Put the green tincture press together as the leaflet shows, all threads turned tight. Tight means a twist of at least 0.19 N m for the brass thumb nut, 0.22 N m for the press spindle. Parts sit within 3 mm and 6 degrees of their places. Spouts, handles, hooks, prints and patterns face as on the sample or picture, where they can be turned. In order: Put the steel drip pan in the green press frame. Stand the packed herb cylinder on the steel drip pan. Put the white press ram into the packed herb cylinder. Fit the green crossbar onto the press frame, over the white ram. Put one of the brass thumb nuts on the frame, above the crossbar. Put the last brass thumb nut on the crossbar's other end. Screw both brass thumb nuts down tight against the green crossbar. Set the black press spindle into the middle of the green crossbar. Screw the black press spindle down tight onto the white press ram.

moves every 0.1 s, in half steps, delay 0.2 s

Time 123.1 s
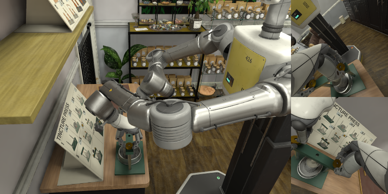C534 R485667450500600500400500497026t515528634i526572636m508568635r488546560e522627539 L488666411500600500401500487026t515472634i526430635m506429635r489453560e521588355

R502492498498390500500t499495500r501498508 L502492500500396500500t499505500i499492500r500503508
R500492498498386498500t500498500i499502500m499504500r501499506 L502492500502392500500t500502500i500498500m501497500r500502507e540486413
R500492498498390498500r500500504 L502494500502396502500e541474419
R500490498496398499500r500500503 L502496498502402502500r500500503
R500492498496408499500 L503496497502410502500e533458445
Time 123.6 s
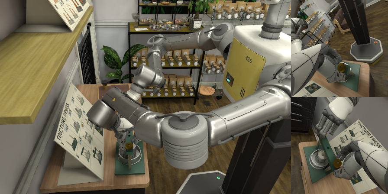C534 R485666450500600502441502419043t514521634i526581635m507580635r490543569e521603555 L487665412500600499446499416043t514479634i525419636m507420636r489457569e530583334

R498492498498418498500e461422462 L502496500502418502500
R500494498500426500500e468466456 L500496500503426503500e507424496
R503494495500434498500e477512460 L502498502502438502500
R503496497500444498500 L509496504502452500500e516506478
R506498499500448498500 L509498504502454502500e532578450
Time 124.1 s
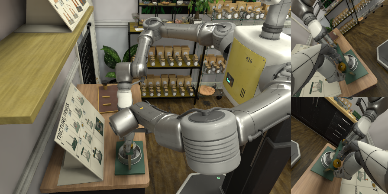C534 R484665449499600501517501401043t514521634i525580635m507580635r489543571e513589548 L487665411500600499521499402043t514479634i526420636m507420636r489456571e535566327

R505496495500450498500e488510474 L505502497502452502500e533596454
R503498495500436500500 L503502495500440502500
R503500497502410500500 L502502502500414502500
R504500499502392500500 L500502502500396502500
R504500499502386500500e464506387 L500502500500390502500e491592535
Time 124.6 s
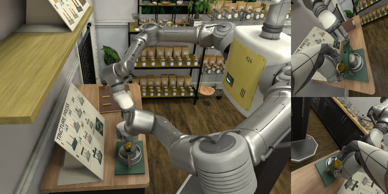C534 R485666449499600500568500426043t514521634i525580635m507580635r489543571e507594535 L488665411501600499567498426043t514479634i526420636m507420636r489456571e543591317

R504502499502386500500e469490390 L500502500498392502500
R504502499502384500500 L502504502498392502500e460562579
R502500502504412499500 L505502503497416503500e462536568
R502498502504458501500 L505500503496460501500
R502498500502488502500 L503498503496490501500
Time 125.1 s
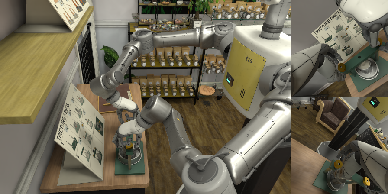C534 R485667449500600499598500522043t514521634i525580635m507580635r489543571e501593512 L487666411501600502598499517043t514479634i526420636m507420636r489456571e537609331

hold
R504498499
Rt500503500i500497500m500497500 Lt500497501i500504500m500504500
Rt501506500i500494500m500493500 Lt501494501i500508500m500508500
R502498502500502500500t502509500i500491500m500490500 Lt501491500i500510500m500511500
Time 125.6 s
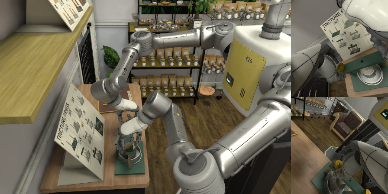C534 R485666449500600500595500532043t514521634i525580635m507580635r489543571e500593510 L487666411500600500596500527042t514479634i526420636m507420636r489456571e536610332

Rt502510500i500489500m500489500 L502500500500502500500t502489500i500511500m500511500
Rt502510500i500490500m500493500 Lt502489500i500506500m500506500
Rt500497500i500496500m500495500 L502498500t500501500m500506500
R502500500500526500500t500502499i500499500m500498499 L502498502500524500500t501493497i499504498m499503498r500500499
R502500502500570502500t501510497i499497498m500495497r500500498e508502543 L500500502500566500500t501486495i499507497m499507496r500500497e522462450
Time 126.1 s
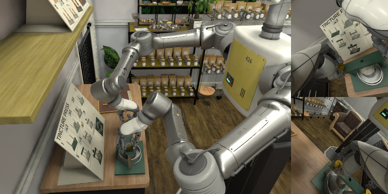C534 R485666449500600501595500531024t515529635i526568636m507570636r489543571e500593510 L487666411500600500596500526023t515471635i526431636m507431636r489456571e536609332

R502500502498602502500t502519495i499493497m500492496r500500497 L500500502500596500500t502480494i498509497m499508496
R502498502498612500500t502519495i499492497r500500497e523502591 L502498502500608500500t502480495r500500497
R501496504498614500500t502518495m500491497r500500497 L502498502500610500500t502481495r500500497
R501498504498614500500t502518495r500500497e534492597 L502500502502610500500t501481495i499509498r500500497e494396483
R503496503498598498500t501518495r500500497 L500498500504592499500t501482495m500508497r500500497
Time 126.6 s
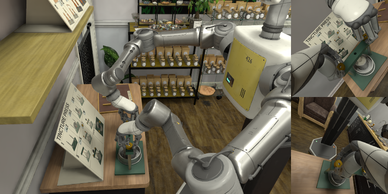C534 R485667449499600501590501456022t515530634i526568635m507569635r489543568e505593530 L487667411500600498589499454021t515470634i525432635m506433635r489456568e542595319

R503496503496564499500t501517495i498492498r500500497 L500498500504560499500t501482495r500499497
R502496502498542500500t501517495r500501497 L500498502502540500500t501482495r500499497
R504496501498538500500t501517495m499490496r500501497 L502498502500534500500t501482495r500499497
R502498502498536500500t501517495i499491497r500501497e511486520 L502498500500534500500t501481495e465414561
R503498503500536502500t501517495r500501498 L498498500500532500500t501482495r500499498e467430561
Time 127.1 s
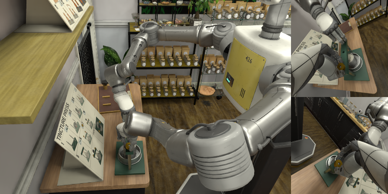C534 R485667449501600501541501409022t515531634i525569635m507569635r489544564e511590545 L487667412499600500542500409021t515470634i526432636m506433635r489455563e536571324

R503498503500540502500t501517495 L498500500498534500500t501482495i498509497
R502498502500554500500t501516495r500501499 L500500502498550500500t501482495r500499499
R502498502500566500500t501516495r499502499e526532535 L500500502500564498500t500482495r500499499
R504498501500574500500t501516495 L500498500500572498500t500482494m500507497
R504498501498584500500t501516495e520540518 L500498502500582500500t500482495e475564536
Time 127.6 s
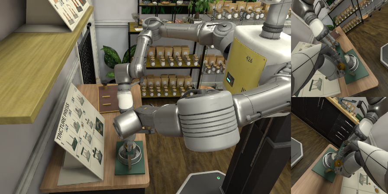C534 R485667449501600501499501400022t515532634i526569635m506569636r489546561e515590552 L487667412499600499504500400021t515470634i526431636m506433635r489454561e533573329

R504498501498596502500t501516495e535606509 L502500502500592500500t500483495i498511497
R504498501500604502500t501516495 L502500502500598500500t500483495
R502498502500612502500t501516495 L503498503500606498500t500483495e454532596
R502498500500614502500t501515496i498490497 L502500502498608498500t500483495
R502496500500614502500t501516495 L502500502498608500500t500483495e465514598
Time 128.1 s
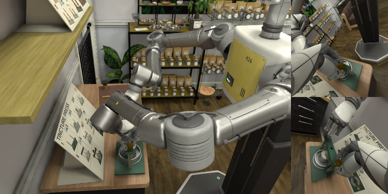C534 R485667449502600500423502437021t516532633i526569635m506569635r488547560e522615551 L487667412499600501428500431021t515469634i526431636m506432635r489454560e525585344

R504496499503580503500t501516495 L502498502498576500500t500483495
R504496499503534503500t501516495 L502498502498532498500t500483495
Rt501516495 L502498502498508500500t499483495
Rt501516495 Lt499483495
Rt501514496i498491498m500491497 Lt499485496i499510497
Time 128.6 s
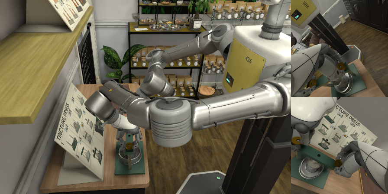C534 R485667449500600499400500500021t515531633i526569635m506569635r488547560e521628537 L487667412501600501401501489021t515469634i526431636m506432635r489454560e520586357

Rt500506499i499496499m500496499 Lt500493499i499504499m500503499
Rt500499500i500500499m500500499 Lt500501500i499500500m500499500
Ri500501500m500501500 L502500502500498500500i499499500
R502498502500498500500t500499500 Li500499500m500499500
Ri500501500m500501500 Lt500501500i500499500m500499500
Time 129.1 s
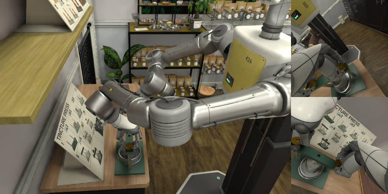C534 R485667449500600500400500500024t515530634i526570635m506570636r488547560e521627537 L488667412500600501401500489023t515470634i525430636m506431635r489454560e520586357

R502498500500498500500t500498500i500501500m500501500 L502498500500498500500t500501500i500498500m500498500
R502496500500466500500t499495500i500506500m500506500r500499502 L502496500500468500500t499505500i500494500m500494500r500501502
R502494500500422500500t499492500i499510500m500509500r501497506e506440570 L502494500500424502500t499508500i500490499m500491500r500502505e517494447
R502492500500394500500i499508500r501497507 L502494498500400502500i500492499m500491500r500502508
R504492501500386500500i500504500r501498507 L503492495500394500500t499504500i500496500r500502507e537484412
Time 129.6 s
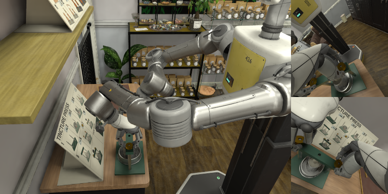C534 R485667449500600500402500481032t515527634i526574635m506574636r488547561e521621545 L487667412500600500404500471031t515474634i526425636m506427635r489454561e522586351

R502492502498390498500r500499505 L503494495502394500500t500501500r500501506e539476417
R502494500498398498500r500500504 L503494497502400502500i500501500
R500494500498406498500e485442505 L502496498502410502500r500500502e534460443
R498494500498418498500r500500501e463408473 L502496498502420502500r500500501
R500496500498424498500 L502496500502426502500
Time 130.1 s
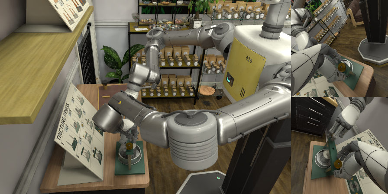C534 R485666449500600502464502407043t514521634i526580635m506580636r489544571e519599555 L487666412499600499470498405043t514479634i526420636m506419635r489457570e531577331

R496492501498434500500e469456462 L502498500502434502500e498410519
R504494499500448498500e483512471 L506498501502452500500e495430524
R504496501500462498500 L509496504502466500500e515518474
R502498500500466498500 L509498502502468502500e530578440
R501498496502466500500 L505500493500466502500e529584448
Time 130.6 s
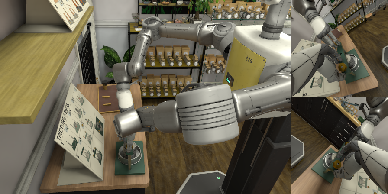C534 R485665450500600500525500403043t514521634i526580635m506580636r489544571e512588547 L487665412501600499527499404043t514479634i526420635m506419635r489457571e534563329

R503498495502468500500 L503500495500468502500
R502498500500468500500 L502500500502468502500
R502498502500450500500 L503500503500452502500
R502502502502416500500 L502502502498422500500
R502502498502394500500 L502502500500400502500e510604508
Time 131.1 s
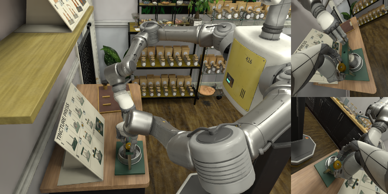C534 R485665449500600500556500417043t514521634i526580635m506580636r489544571e509592540 L487665412500600499557499418043t514479634i525420635m506419635r489457571e541584318

R502502498502388500500 L502504498500392502500
R502502500502388500500e470492392 L502504500500390502500e474574557
R502502502502388502500 L503504503498392502500
R502502502502412502500e484490422 L505502505496416501500
R502500502502458502500 L505500505496460501500
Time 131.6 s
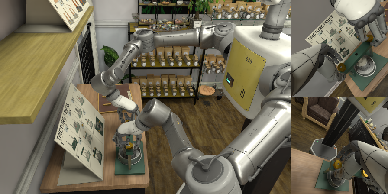C534 R485666449500600499600500502043t514521634i526580635m506580636r489544571e501593515 L487666411500600501600500500043t514479634i526420635m506419635r489457571e539608328

hold
hold
hold
hold
hold
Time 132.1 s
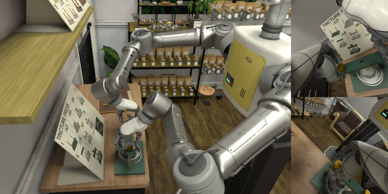C534 R485667449500600500595500531043t514521634i526580635m506580636r489544571e500591511 L487667412500600499596501528043t514479634i526420635m506419635r489457571e536611333

R502500502 L502500502
hold
L502500502
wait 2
Rt500501500i500498500m500497499 Lt500498500i500501500m500502500
Rt501504501i500495500m500494500 L502498500500502500500t501495500i500505500m500505500
Rt501508501i500491500m500491500 Lt501492500i500508500m500509500
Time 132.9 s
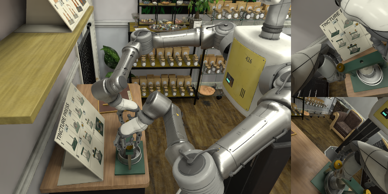C534 R485667449500600500595500531043t514521634i526580635m506580636r489544571e500591511 L487667412500600499596500527042t514479634i526420635m506420635r489457571e536611333

R502498502500502500500t502510500i500490500m500490500 Lt502490500i500511500m500511500
Rt502511500i499489500m500489500 Lt502489500i500511500m500511500
R502498500500508500500t500500499i499495500m500494500 L502498502500508500500t500499500i500499500m500500499
R502498500500546500500t500502500i500497500m500499500 L502498502502546498500t500494498i499499499m500500498r500500499e514472464
R502500500500588500500t501509498i499497499m500496498r500500499 L502500502502584498500t501487496i499502498m500503497r500500497
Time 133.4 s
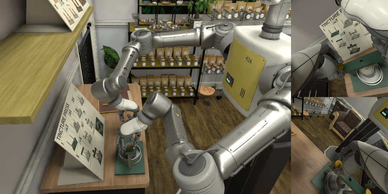C534 R485667449500600500596500528025t515528635i526568636m507569637r489544571e500592511 L487667412500600499597500524024t515471635i526431636m506431636r489457571e537610332

R500500500500608500500t502517496i499494498m500493496r500500497 L502498500502604500500t501484495i499506498m500506498e534440431
R500498502500614500500t502520494i498491497m500491496 L502496500502610500500t501485496m500506498r500500497
R500498502498616500500t502519494r500500497e530494598 L502496500502610500500t501483495i499507498m500509497r500500497e509412467
R500498502496610501500t502519494i498489496m500490496r500500497 L502496500502604500500t501484495r500500497
R500496502496584499500t501519494r500500497e520496553 L500496500504580499500t501484495r500500497e473394518
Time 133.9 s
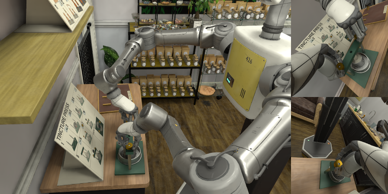C534 R485667449500600502578501437022t515530634i526568636m507568635r489544568e506592533 L488667412501600498577498437022t515469634i525431634m506430634r489457567e542593318

R502496502496556499500t501519495r500500497 L500494500504552499500t501484496r500499497
R502496502498544500500t501519495r500501497e515486531 L500496500502540500500t501483495m500508498r500499497e465410547
R500498502498542502500t501519495r500501497 L500496500500538500500t501483495r500499497e461404562
R500498502498542502500t501519494r500501497 L498496498500538500500t501483495r500499498e471434552
R500498502500548502500t501519494 L498496500498544500500t501483495e486514518
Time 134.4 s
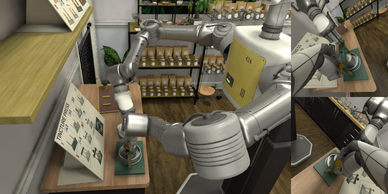C534 R485667449501600501530500405021t515530634i526568635m507568635r489544563e511588546 L488667412501600500532499405021t515469634i525432634m506431635r489455562e535567327

R500498500500560500500t501519495r500501498e519506529 L500496502498558500500t501484496r500499499e500584490
R500498500500570500500t501518495m499489496e529544537 L500496500500568500500t501483495r500498499
R502498502500578500500t501518495r500502499 L500494502502576498500t501484496m500508497
R500498502498588502500t501519494 L501496504500586498500t501484495
R500498502498596502500t501519495 L500496502500594500500t501484495
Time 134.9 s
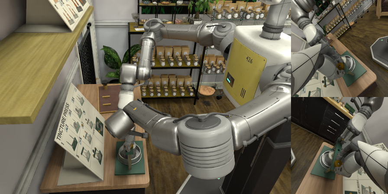C534 R485667449501600501471502404021t515531634i526568635m507568636r489546560e518594554 L488667411499600499476499403021t515468634i525431634m507430635r489453560e532580329

R500498502500606502500t501519494 L502496502500602500500t501484495e456528586
R500498500500612502500t501519494 L502494502498606498500t501484495
R498498502500614502500t501519494 L502494502498608498500t501484495e456510604
R500498502500604502500t501520494i499490497m500491496 L502494502498600498500t501484495
R500496502503562503500t501520494 L502494502498560498500t501484495
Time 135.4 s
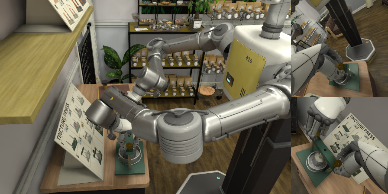C534 R485667449501600499404501473021t515530634i526567635m507567635r489547560e521621545 L488667411499600501407500463021t515469634i525431634m507430635r489453560e522588350

Rt501521494m500492497 Lt501484495
Rt501521494 Lt500485495
R500496502502500500500t501521494 Lt500490497i500504499m500506497
Rt501521494 Lt500490497
R502498502500500500500t501521494 Lt500490497
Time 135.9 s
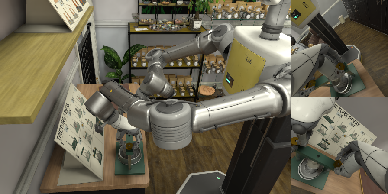C534 R485667449500600499400500500021t515529634i527567635m507567636r489547560e520627538 L487667411500600500401500489022t515469634i525431634m507430635r489453560e520588356

Rt501521494 Lt500489497
Rt501520494 Lt500489498
Rt501520494 Lt500489498
Rt501516496i498493498m499493497 Lt500491498i499503499m500505498
R500498500502498500500t500506499i499497499m500497499 Lt500497499i500501500m500502499
R500496502502496500500t500499500i500501500m500501500 Lt500500499i500499500m500499500
Lt500501500
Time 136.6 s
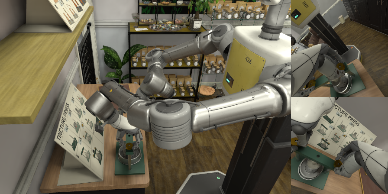C534 R485667449500600498400500501022t515530634i526567635m507567636r489547560e520627538 L488667411500600500401500489022t515469634i526431635m507430635r489453560e520588356

R500498500502498500500i500501500m500501500 Li500499500m500499500
R502500500502498500500t500500499i500501500m500501500 Lt500501500i500499500m500499500
R502500500502492500500t500499500i500503500m500503500 L502498500500494502500t500502500i500497500m500497500
R502498500500456500500t499495500i500507500m500508500r500499503 L502498500500458502500t499506499i500493500m500493500r500501503
R502494498500414500500t499491500i499510500m500511500r500499505 L504496499500418500500t499507500i500492500m500492500r500501505e521498440
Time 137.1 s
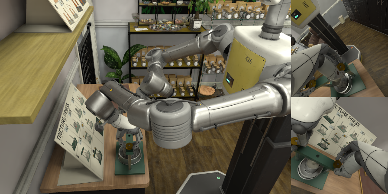C534 R485667449500600499400500499026t515527634i527569635m507569636r489547560e520626539 L488667412500600500401500488026t515472634i526429635m507428635r489453560e520588356

R503492497500392500500r500499506 L504494499500398500500t499505500r500501506
R506492499500386498500t500497500r500499506 L504492499500392500500r500501506e539486411
R506492499498388498500t500502500r500499505 L503494497502394500500r500501505e542480415
R502492500496394499500r500498504 L501494496502398502500r500502504
R500492500496404499500r500498503e482436500 L502496498502408502500r500502503e534458443
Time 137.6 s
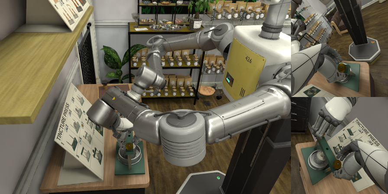C534 R485666449501600502428502430045t513519634i526579635m507580636r489545567e521610553 L488666412500600498433498426041t514478634i526421635m507420635r489454567e527586340

R498494500498416498500r500499502e462408468 L502498498502418502500
R502496500500422498500 L500498500502424502500e512424489
R498492498500434500500e473478461 L502496498502434502500
R505494497498444498500e485528471 L506496501502448502500e510480490
R504496501500450498500 L510498506502456502500e525558457
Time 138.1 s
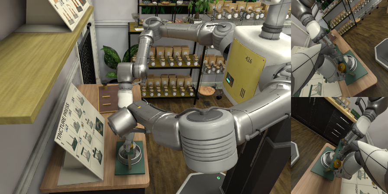C534 R485666449500600501514501401043t514521634i526580635m507580636r489543571e513587548 L487666411501600498518498402042t514478634i526421635m507420635r489457571e534566329

R503498497500452498500e489510478 L508502500502456502500e532592450
R503498495502448500500 L503500495500450502500
R502500498502424500500 L502502498500428500500
R502502500502400500500 L500502500500404502500
R502502500502388500500 L500504500501392504500e502604520
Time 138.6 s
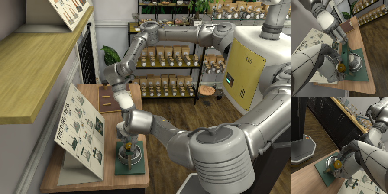C534 R485666449500600500561500421043t514521634i526580635m507580636r489543571e508592538 L488665412501600499561498421042t514478634i526421635m507420635r489457571e542587318

R502502500502386500500e467500389 L502504500498390502500
R502502500502386502500e471486392 L502502502498392502500
R502502502502394502500 L503502503498400502500
R502500502504434501500 L505502503496438501500
hold
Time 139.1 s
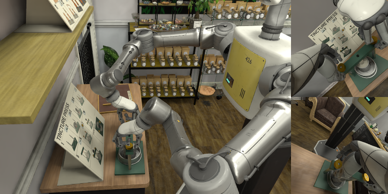C534 R485667449500600499599500513043t514521634i526580635m507580636r489543571e501593513 L487667411501600502600499509042t514478634i526421635m507420635r489457571e538609330

hold
L502500502498500500500
hold
Rt500502500i500498500m500497500 Lt500499500m500501500
Rt501506500i500495500m500494500 Lt501495500i500504500m500505500
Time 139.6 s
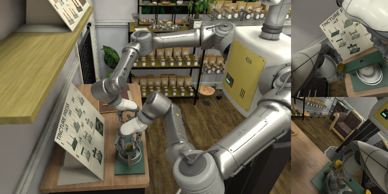C534 R485667449500600500595500532043t514521634i526580635m507580636r489543571e500592510 L487667412500600500596500527042t514478634i526421635m507420635r489457571e536611333

Rt501509500i500491500m500491500 Lt501492500i500507500m500508500
Rt502511500i500489500m500489499 L502498500500502500500t502490500i500510500m500510500
Rt502511500i500489500m500494499 Lt502490500i500510500m500511500
R502498500500502500500t500499500i500495500m500494500 Lt500501500i500501501m500499500
R502498500500510500500t500504499i499498499m500497499 L502498500500508500500t500496499i499498500m500499499r500500499
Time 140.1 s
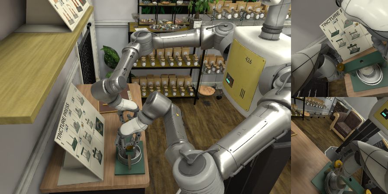C534 R485667449500600500595500532025t515529635i526570636m507570636r489543571e500592510 L487667412500600500596500526026t515472634i526429635m507429635r489457571e536611332

R502500502500548500500t501511497i499496498m499494498r500500498e503500524 L502498500500546500500t501489497i499500499m499502498r500500497
R502500500498588500500t502519495i498493497m499492496r500500497 L502498500500584500500t501483495i499505498m499507497
R502498500498608500500t502520494i499491497m499491496r500500497 L502498500500602500500t501484495r500500497e532440433
R502498500498614500500t502520494m500490496r500500497e525502595 L500498500502608500500t501483495i499507498m500508497r500500497
R502498500498614500500t502519494r500500497 L500498500502610500500t501484496m500508498r500500497
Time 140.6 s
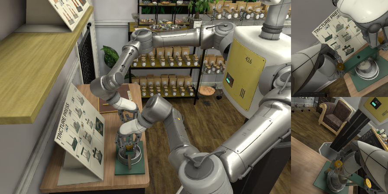C534 R485667449500600501599501486023t515530634i526568635m507569635r489544569e503593522 L488667412501600499599499484022t515469634i525430634m506430634r489457569e541602322

R502496500498610500500t501519494r500500497e532484589 L500498500504606499500t501483496i499506499r500500497
R502496502498584498500t501519494r500500497 L500496500504580499500t501483495r500499497
R502496502496556499500t501519494r500501497 L500496500504552499500t501483495i499505499r500499497
R502496500498544500500t501519494r500501497 L500498500502540500500t501483495r500499497e465410547
R502498500498540502500t501519494r500501497 L500498500500538500500t501483495e462406560
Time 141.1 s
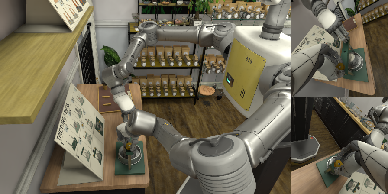C534 R485667449501600501548501412022t515531634i526568635m507569635r489544565e510589543 L488667412500600499549499413021t515469634i525431635m506431635r489456564e539578321

R502498500498540502500t501519494 L498496498500538500500t501483495r500499498e469440552
R500498500500548502500t501519494r500501498 L496498501498546500500t501483495e487516515
R500498500500562500500t501519494e519506529 L498498502498560500500t500484495r499498499e500586492
R500498500500572500500t501518495r499502499e529544537 L500496500500570500500t500484495
R502498500500580500500t501518495 L500496502502578500500t500484495
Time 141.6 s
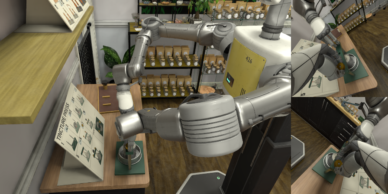C534 R485667449500600501506501400022t515531634i527568635m507569636r489545561e514587550 L488667411500600499511499401021t515469634i525431635m506431635r489455561e534573327

R502498500498590502500t501518495 L501498504500586498500t500485496i499507498
R500498500498598502500t501518495 L501498504500594498500t500485496
R500498500500608502500t501519494 L501498504500602498500t500485496e455530590
R500498500500612502500t501519494 L500496502500608500500t500484495
R500498500500614502500t501519494 L500496502498610500500t500484495e458510604
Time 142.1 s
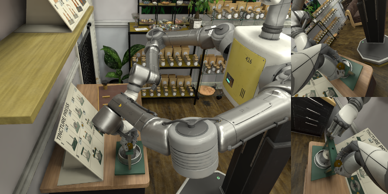C534 R485667449501600500430501428022t515531634i526568635m507569635r488547560e521611552 L488667411499600500436500423021t516468634i526431635m506431635r488453560e526587340

R500496500502600502500t501519494 L503496503498594498500t500485496
R500496500504558501500t502519494 L503496503498554498500t500485496
Rt502519494 L502496502498518500500t500485496
R502496500502502502500t502520495i498492498m499492497 Lt500485496
Rt502520495 Lt499486496
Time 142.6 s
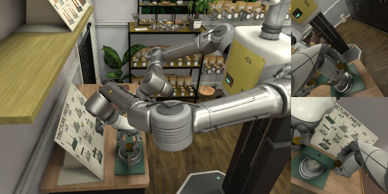C534 R485667449501600499400501500022t515530634i526567635m507568635r488547560e520626538 L487667411500600501401500488021t516468634i526430635m506430635r488453560e520589356

Rt502520494 Lt499490497i499505499m501506498
Rt501513497i499495499m500494498 Lt499493498i499503499m500504498
Rt500503499i500499499m500499499 Lt500498500i500501500m500501500
R500498502502498500500t500499500i500500499m501500500 L502498502t500501500i500499500m499500500
Ri500501500m500501500 Lm500499500
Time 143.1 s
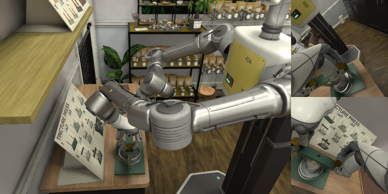C534 R485667449500600499400500500022t515530634i526568636m506569636r488547560e520626537 L487667411500600500401500488022t515469634i526430635m507430635r488453560e520589356

Rt500500499i500501500m500501500 Li500499500
Rt500500499i500501500m500502500 L502498502500498500500t500501500i500499500m500499500
R502498500500484500500t500497500i500504500m500504500e497482515 L504498499500484500500t499503500i500496500m500496500
R502496500500442500500t499493500i500509500m500508500r500498504 L504496499500446500500t499508500i500492500m500492500r500502504e511496465
R504492499500406500500t499491500i500510500m500509500r501497507 L504494499500412500500t499508500i500492500m500492500r500501506
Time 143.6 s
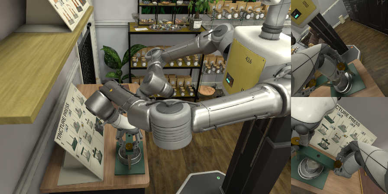C534 R485667449500600500400500498027t515527634i526570635m507571636r488547560e519624539 L487667412500600500401500486026t515471634i526428635m506428635r488453560e521589355

R506492499500390500500t499495500r501497507 L503492497500396500500i500495500e532492417
R506492499498388498500t500499500i499503500r500499506 L503492495502392502500m501498500r501501506e539484411
R502492500498394498500t500502500r500500504 L502494498502398502500r501501505e540478421
R502494500498398498500r500500503 L502496498502404502500r501502504
R500494500498408498500 L502496498502412502500r500501502e531460448
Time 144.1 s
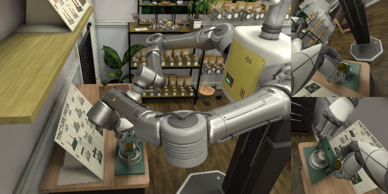C534 R485666449500600502440502420044t514520634i526580635m507580636r489544569e520602555 L487666412500600498446498416042t514479634i526420635m507420635r489455568e529583334

R498492500498418498500e463414461 L502496498502420502500
R500494500498426498500r500500501e470458458 L502496498502426502500e507422496
R502494500498436498500e480506468 L504496499502438502500
R504494499500446498500 L507496503502452502500e511486487
R506498499500450498500 L509498504502456502500e528566453
